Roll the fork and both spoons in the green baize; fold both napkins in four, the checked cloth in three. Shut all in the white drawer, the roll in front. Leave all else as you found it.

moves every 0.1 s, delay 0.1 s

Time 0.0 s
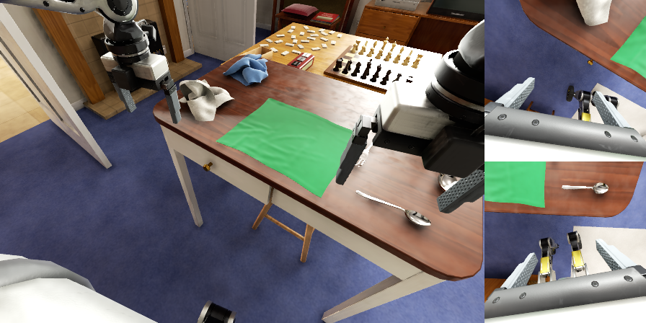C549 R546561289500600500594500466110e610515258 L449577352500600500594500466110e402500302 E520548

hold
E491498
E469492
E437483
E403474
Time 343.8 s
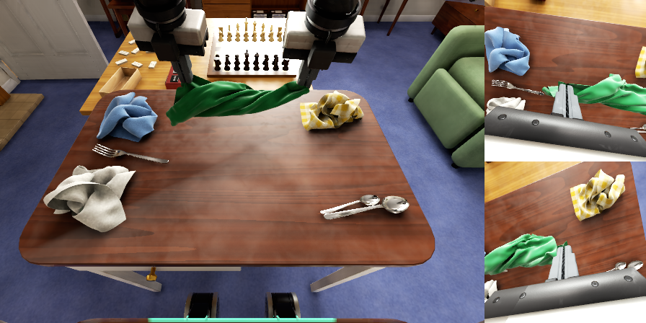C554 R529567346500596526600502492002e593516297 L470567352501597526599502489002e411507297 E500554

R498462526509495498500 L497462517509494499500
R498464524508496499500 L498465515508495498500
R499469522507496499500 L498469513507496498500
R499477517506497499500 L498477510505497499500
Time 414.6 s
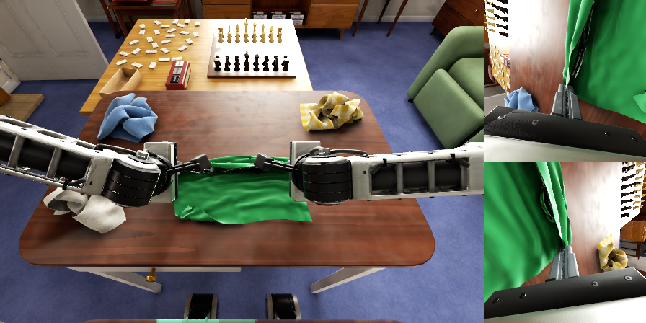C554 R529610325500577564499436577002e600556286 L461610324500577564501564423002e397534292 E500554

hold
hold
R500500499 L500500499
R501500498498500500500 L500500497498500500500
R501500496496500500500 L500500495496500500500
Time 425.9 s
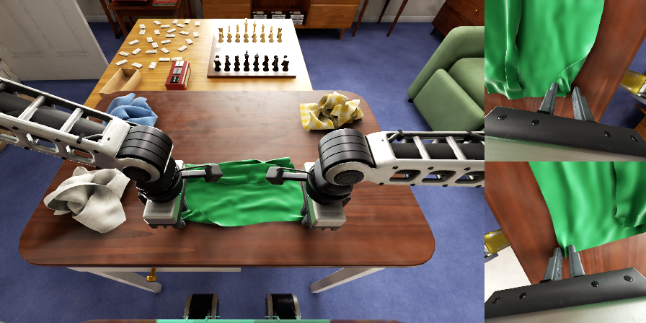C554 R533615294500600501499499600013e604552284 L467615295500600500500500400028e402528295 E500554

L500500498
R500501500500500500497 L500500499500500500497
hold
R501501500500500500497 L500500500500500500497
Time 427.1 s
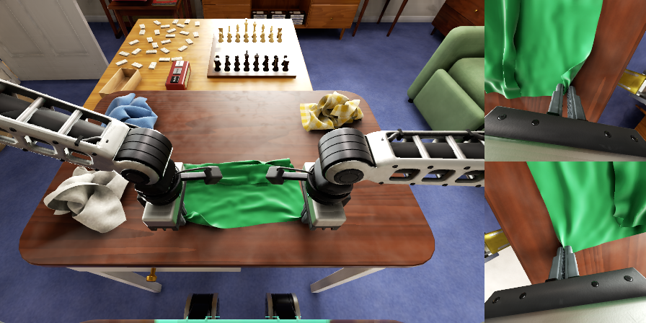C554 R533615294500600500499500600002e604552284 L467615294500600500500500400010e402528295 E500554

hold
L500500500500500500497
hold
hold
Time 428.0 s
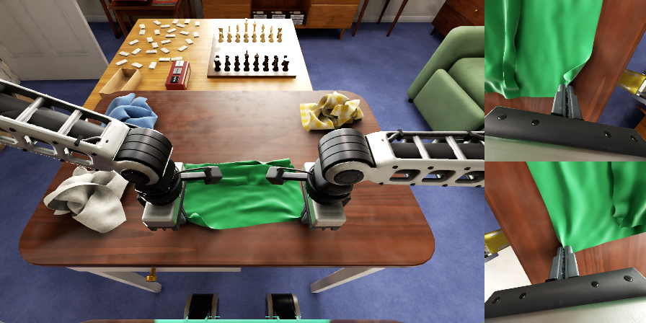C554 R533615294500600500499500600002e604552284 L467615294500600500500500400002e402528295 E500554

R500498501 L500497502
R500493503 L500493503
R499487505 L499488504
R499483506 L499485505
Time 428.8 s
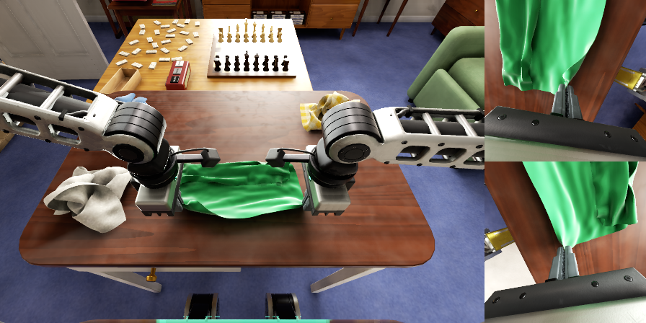C554 R533605299500600500499500600002e604547287 L466605299500600500500500400002e399521293 E500554

R498482521 L498482520
R498483523499500500500 L498484522499500500500
R498486525498500500500 L498487524498500500500
R497490526497500500500 L498490525497500500500
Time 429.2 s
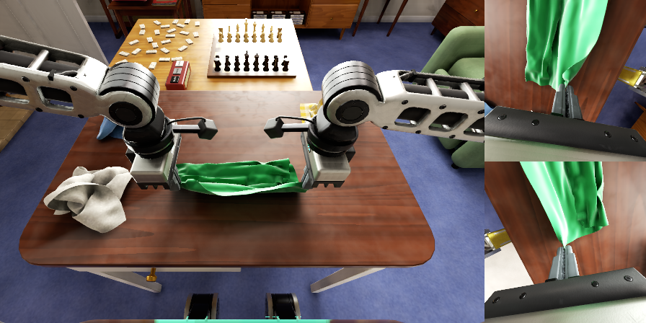C554 R532597309500600499499501600002e601543291 L465597308500600499500499400002e399518292 E500554

R497494527496500500500 L497493526496500500500e507495504
R497497527496500500500 L497497525496500500500e508497505
R498500525496500500500 L498500524495500500500
R498502523495500500500 L498503523495500500500
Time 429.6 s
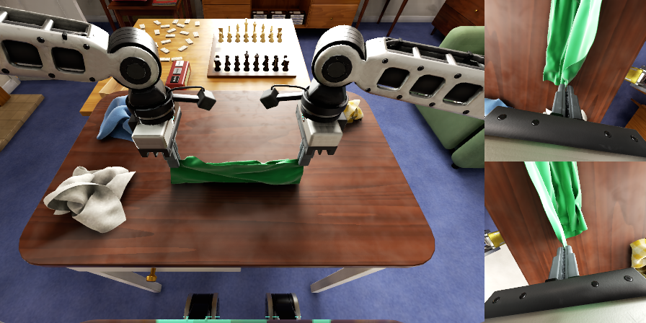C554 R531595319500600493499507600002e597542294 L464595317500600493500493400002e401517294 E500554

R498505522495500500500 L498506521495500500500
R498508520495500500500 L498509519495500500500
R498510519495500500500 L498509518495500500500
R498510517495500500500 L498510517495500500500
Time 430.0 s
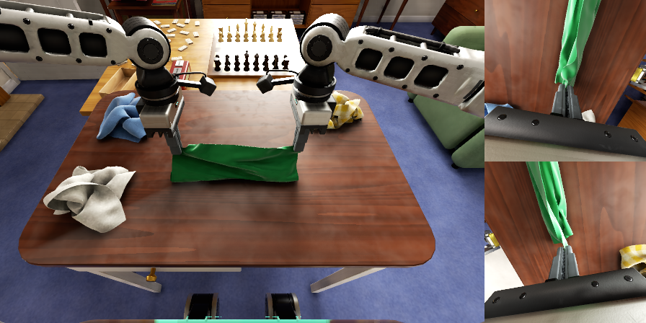C554 R530597329500599484499516599002e589544298 L463598327501599484500484401002e407521298 E500554

R498510515495500500500 L498510515495500500500
R498510513496500500500 L498510512496500500500
R499510511496500500500 L499510510496500500500
R499510509496500499500 L499510508496500500500
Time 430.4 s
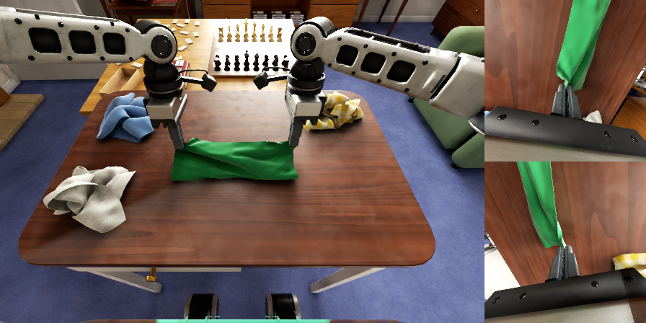C554 R529601335500597478499522597002e584545301 L462601333501597478500478403002e410525300 E500554

R499510508497500499500 L499510508497500501500
R499510507497500500500 L499509508497500501500
R500509507497500500500 L499509507497500500500
R500507506497500500500 L499508506497500500500
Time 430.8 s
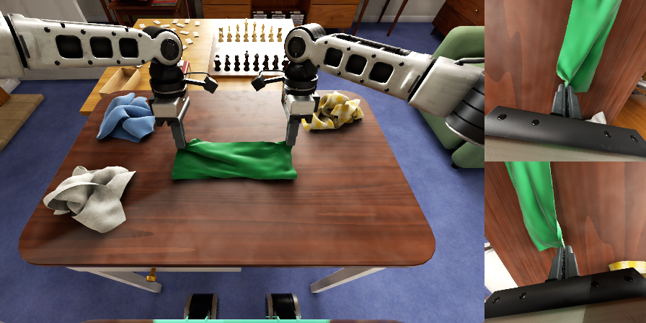C554 R528606339500596472499528596002e577547303 L462606337500596471500471404002e416530303 E500554

R499505504 L499506504498500500500
R499503503 L500503502
R500502501500500500500 L500501501
hold
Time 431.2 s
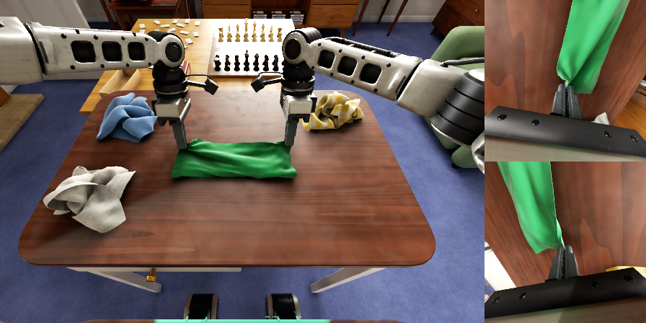C554 R528608341500595470499530595002e575547303 L462608338500595469500469405002e417531303 E500554

R500500500
hold
hold
L500500500499500500500
hold
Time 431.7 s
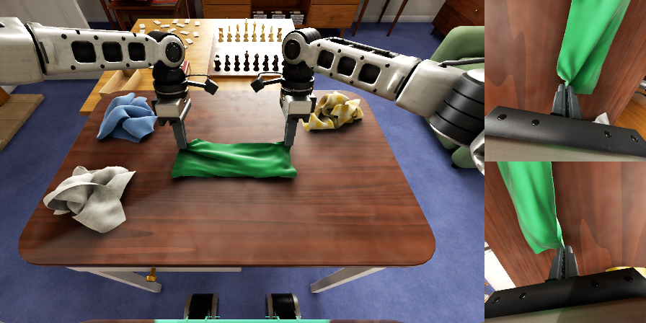C554 R528608341500595470499530595002e575547303 L462608338500595469500469405002e418531304 E500554

hold
hold
hold
hold
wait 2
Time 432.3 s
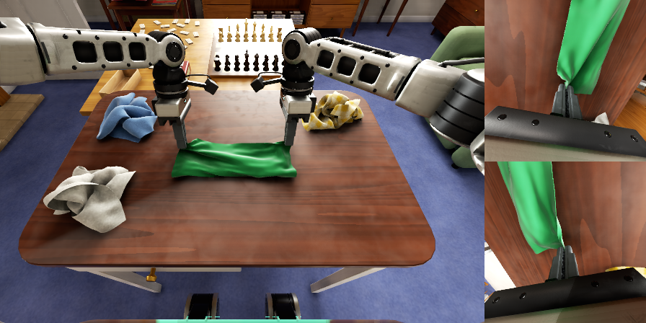C554 R528608341500595470499530595002e575547303 L462608338500595469500469405002e418532304 E500554

hold
hold
hold
hold
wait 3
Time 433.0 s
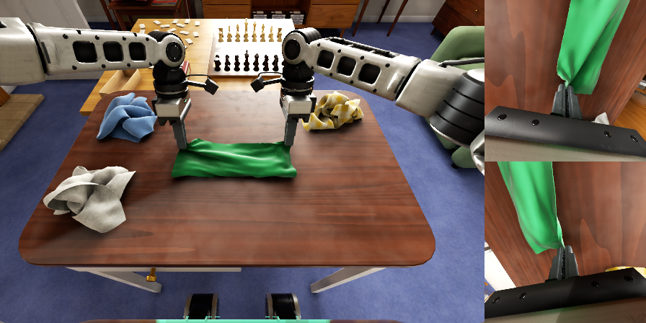C554 R528608341500595470499530595002e575547303 L462608338500595469500469405002e418532304 E500554

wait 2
R500501501 L500500501
R500501502 L500501502
R500502504 L500502503
R500503506 L500503504
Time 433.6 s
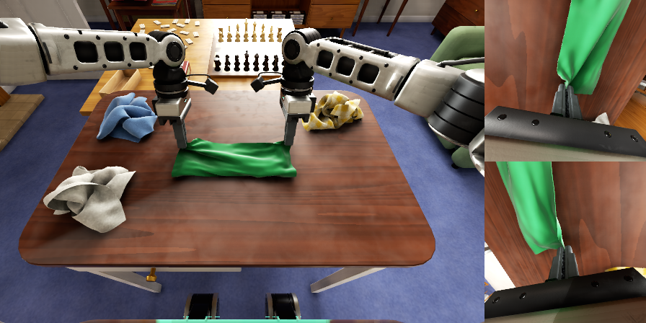C554 R528608342500595469499531595002e574548303 L462609339500595468500468405002e418532304 E500554

R500503507 L499503506
R500504507 L499504506
R500504507500500500500 L499504506
R500505506 L500505505
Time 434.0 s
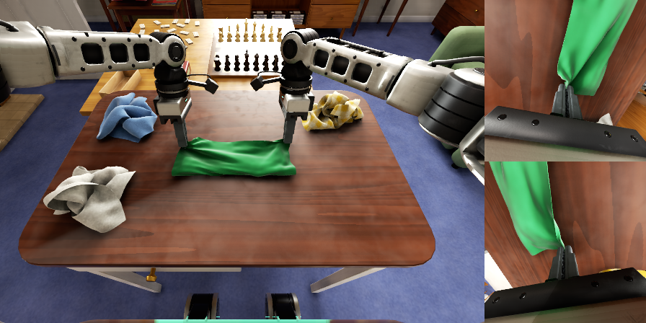C554 R528610344500595469499531595002e571548304 L461610341500595468500468405002e420533304 E500554

R500506505 L500506504e506502502
R500506504 L500506504e505502501
R500505503e495498501 L500504503e503501501
R500503502 L500503501
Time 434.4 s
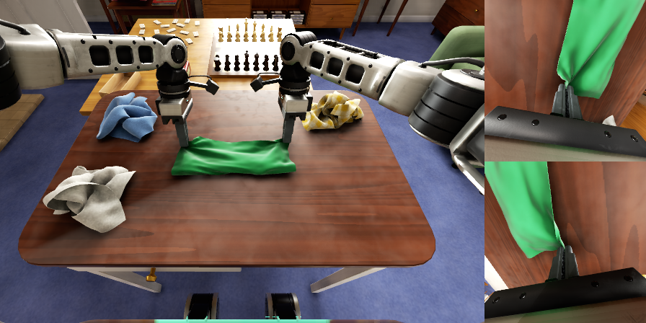C554 R528613346500595469499531595002e568548305 L461612343500595468500468405002e423535305 E500554

L500502501
hold
hold
hold
hold
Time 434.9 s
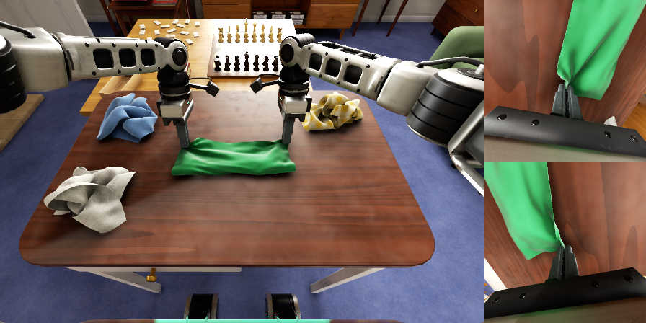C554 R528613347500595469499531595002e568548305 L461613343500595468500468405002e423535305 E500554

hold
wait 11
R500500500500500500514 L500500500500500500514
hold
hold
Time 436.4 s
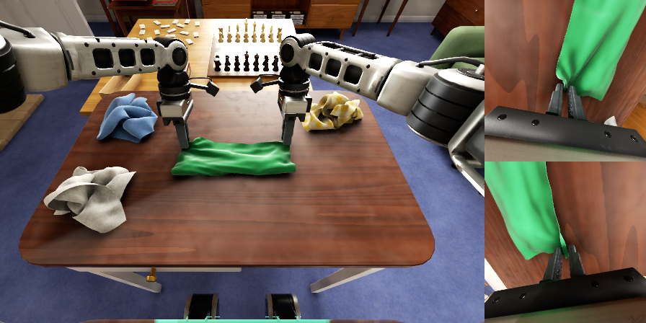C554 R528613347500595469499531595016e568548305 L461613343500595469500469405016e423535305 E500554

hold
hold
hold
hold
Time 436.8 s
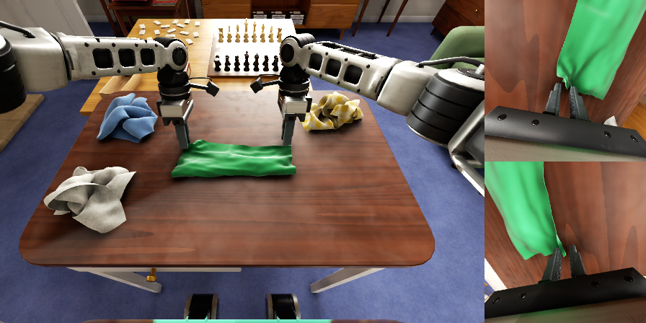C554 R528613347500595469499531595016e568548305 L461613343500595469500469405016e423535305 E500554

hold
R500500502501500500500 L499500501502500500500
R501501504503500500500 L499500503504500500500
R502500506506500500500 L497499505506500500500
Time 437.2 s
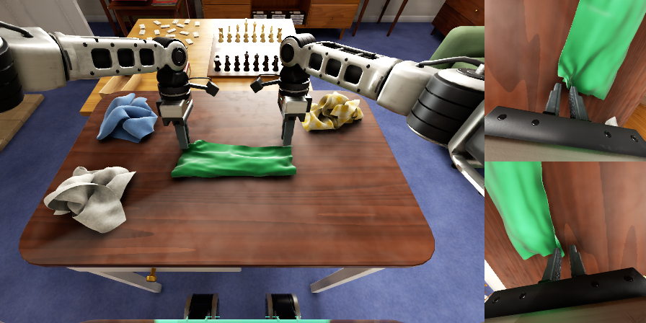C554 R528613347500596470499530596016e568548305 L461613344500596471500471404016e423535305 E500554

R505498507508500500500 L494498506507500500500
R508494505508500500500 L490495505508500500500
R510491502508500500500 L489491502508500500500
R509488496507500500500 L489488496507500500500
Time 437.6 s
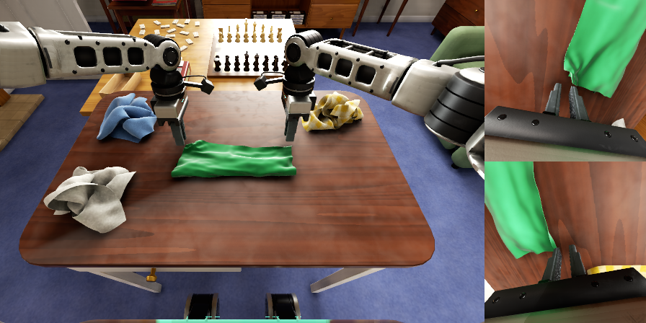C554 R531612349501598481499519598016e573547304 L458612346500598481500481402016e418532303 E500554

R507487488507500500500 L491487489507500500500
R503487478507500500500 L495487480507500500500
R500487470507500500500 L500487474507500500500e475482485
R497489468506500500500 L502489471506500500500e479484486
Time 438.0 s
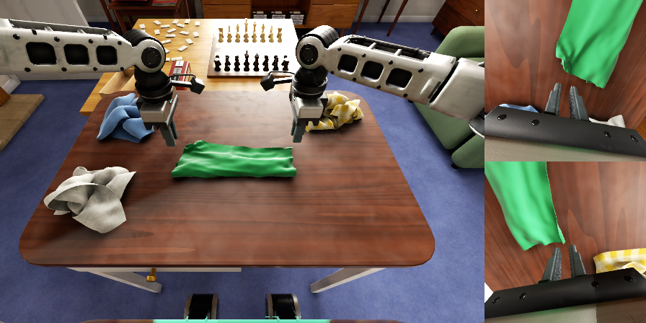C554 R533605341500600494499506600016e588545298 L455606338500600493500493400016e405525297 E500554

R496492469505500500500 L503492472505500500500e485488489
R495497474503500500500 L503497476503500500500
R496500479502500500500 L504499480502500500500
R497502486e504498498 L503502486
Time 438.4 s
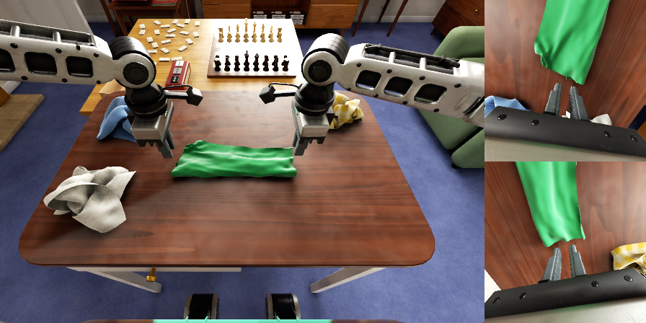C554 R531603331500600500500500600016e594544296 L456603329500600499500499400016e400521294 E500554

R497502492 L503502492
R498501497
L501501499
hold
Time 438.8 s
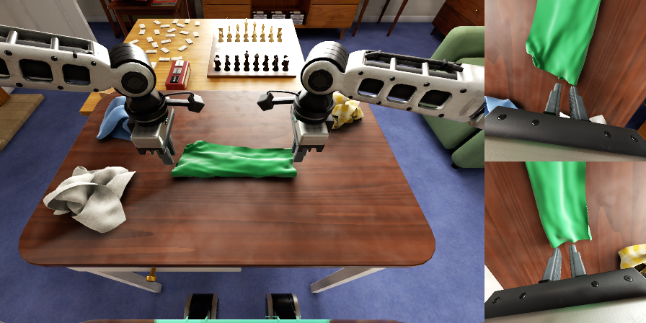C554 R531604327500600500500500600016e595544295 L457604325500600499500499400016e399521293 E500554

hold
hold
R499501499500500500540 L500501499500500500540
R498502499500500500540 L501501499500500500540
R497503499500500500538 L503503499500500500540
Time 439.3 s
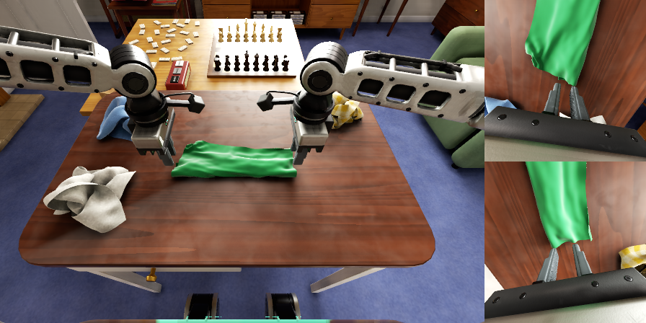C554 R530604327500600500500500600043e595544295 L458604325500600499500499400034e399521293 E500554

R496503499 L504504499
R495504498 L504504499
R494504498 L504504499
R495505498 L504505499
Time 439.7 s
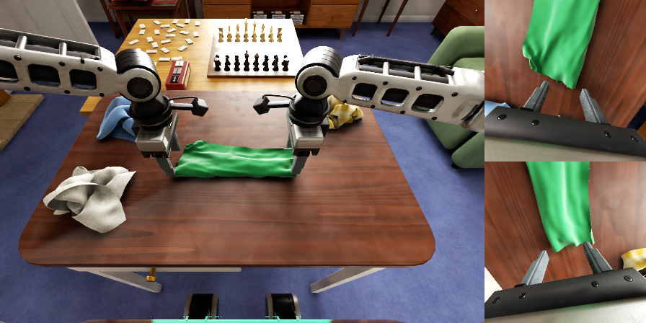C554 R528605326501600500500500600066e593545295 L459605325500600499500499400058e400522294 E500554

R496506499 L503505499
R497508499 L502507499
R498509499 L502509499
R499510500 L501511500
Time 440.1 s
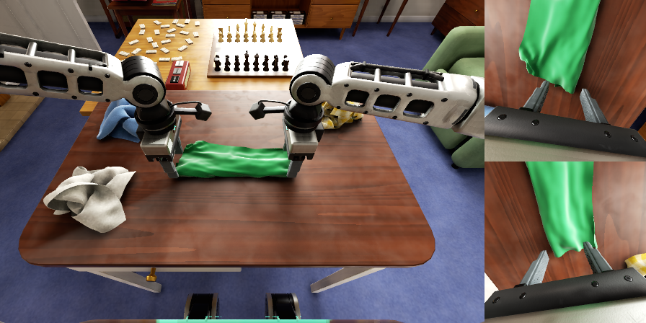C554 R527609326500600500500500600066e592547296 L461609324500600499500499400058e402524295 E500554

R500510500 L500511500
R500511500 L500511500
R500511500 L500510500
R500508500 L500508500
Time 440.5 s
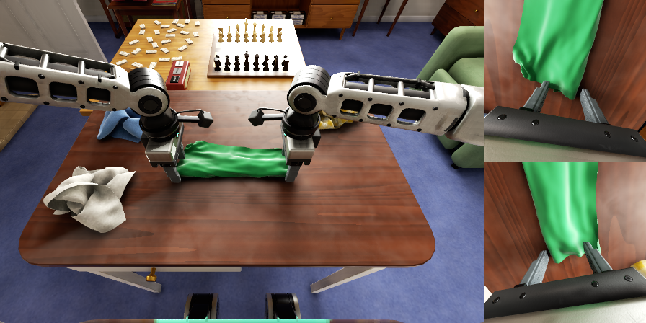C554 R527613326500600500500500600066e591549296 L461613324500600499500499400058e402526296 E500554

R500505500 L500505500
L500502500
hold
hold
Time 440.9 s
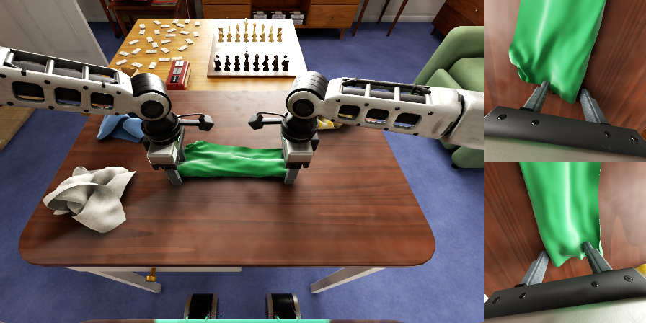C554 R527615326500600500500500600066e591550295 L461615324500600499500499400058e403527296 E500554

hold
R500500500500500500497 L500500500500500500497
hold
R500500500500500500497 L500500500500500500497
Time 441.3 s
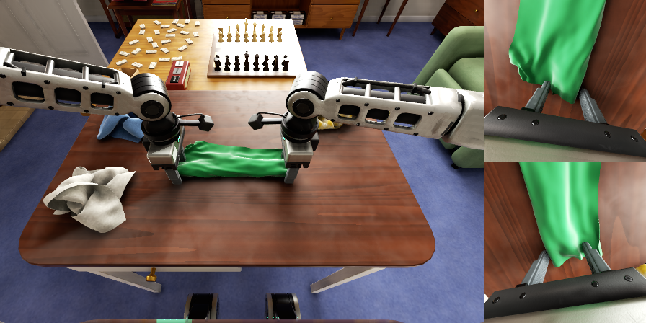C554 R527615326500600500500500600063e591550295 L461615324500600499500499400055e403527296 E500554

hold
R500500500500500500497 L500500500500500500497
hold
R500500500500500500497 L500500500500500500497
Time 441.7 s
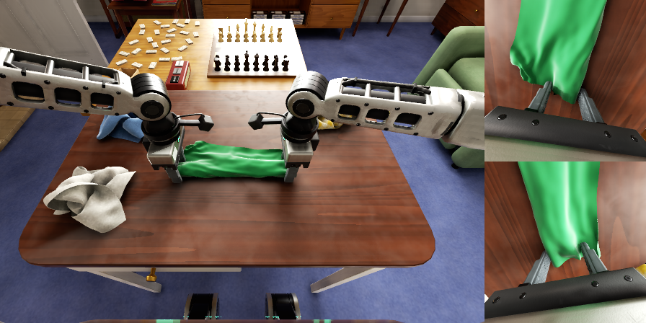C554 R527615326500600500500500600057e591550295 L461615324500600499500499400049e403527296 E500554

hold
R500500500500500500497 L500500500500500500497
hold
R500500500500500500497 L500500500500500500497
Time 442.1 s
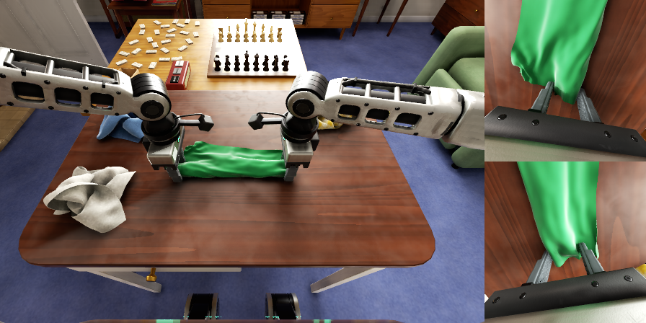C554 R527615326500600500500500600051e591550295 L461615324500600499500499400043e403527296 E500554

hold
R500500500500500500497 L500500500500500500497
hold
R500500500500500500497 L500500500500500500497
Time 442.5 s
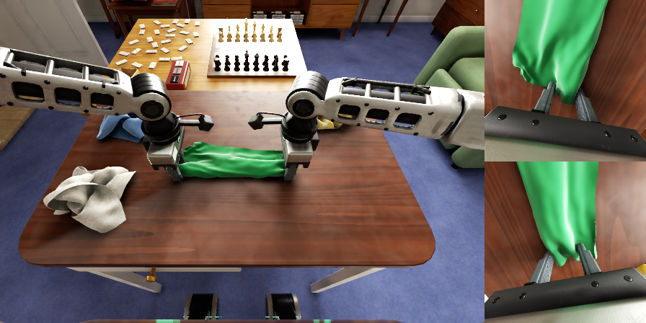C554 R527615326500600500500500600045e591550295 L461615324500600499500499400037e403527296 E500554

hold
R500500500500500500497 L500500500500500500497
hold
R500500500500500500497 L500500500500500500497
